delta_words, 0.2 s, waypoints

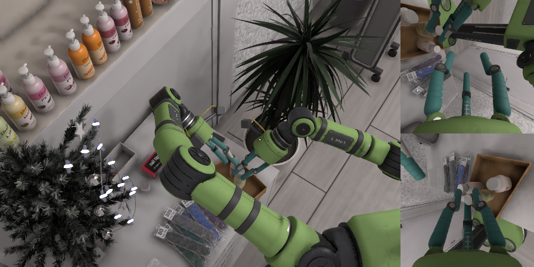R 87 1106 494, -67 67 -31, -5 38 93, 25. L 39 1011 471, 65 58 -49, 66 -75 -1, 56. Camera 1891, -2 87 49, 100 3 0

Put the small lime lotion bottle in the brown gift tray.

R down 20 tipaway 0 close 11 L right 0 tipaway 0
